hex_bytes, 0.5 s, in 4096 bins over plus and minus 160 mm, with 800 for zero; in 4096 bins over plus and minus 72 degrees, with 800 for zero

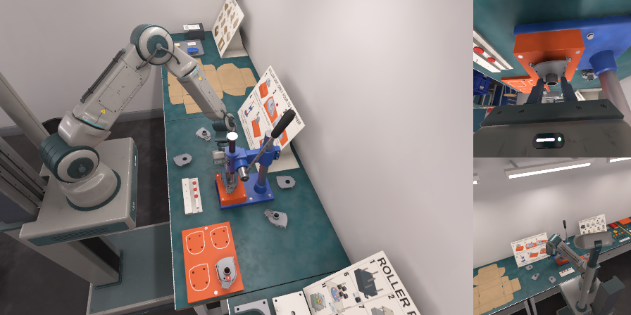R -3 799 544, 13 75 -64, 98 1 22, 34. Camera 888, 2 77 64, 100 -2 0

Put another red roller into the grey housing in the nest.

8217EC715802806800B03
